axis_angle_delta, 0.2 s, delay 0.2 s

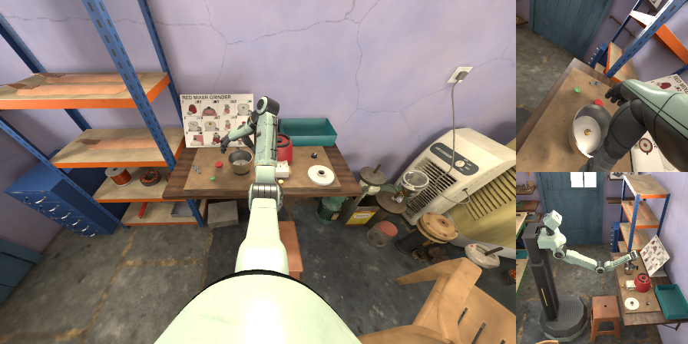R 747 86 134, 0 0 -100, 21 98 0, 115, tips 19 -26 140, 27 138 141, 5 138 142, -16 139 138. Base. Head 0 46. Camera 111 0 665, 69 0 -72, 0 -100 0

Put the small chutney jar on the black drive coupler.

position: 0.0 0.1 -2.6; thumb: 0.0 0.0 0.0; index: 0.0 0.0 0.0; middle: 0.0 0.0 0.0; ring: 0.0 0.0 0.0
base: 0.0 0.0 0.0
head: -0.1 0.0
